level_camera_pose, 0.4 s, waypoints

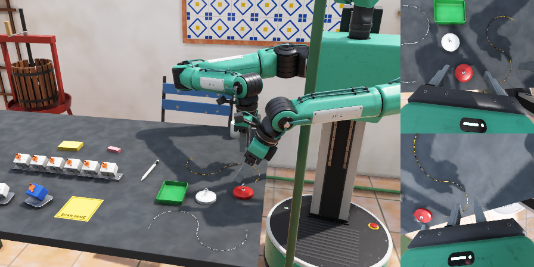R 140 567 1101, -1 100 0, 36 0 93, 30. L 119 557 932, -42 89 17, 37 0 93, 85. Camera 638, 0 43 90, 100 1 0
R535642525499600500536500593030 L530639483458589517537500593085

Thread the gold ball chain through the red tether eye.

R535646525500600500535500594016 L530644482458589517539500592075
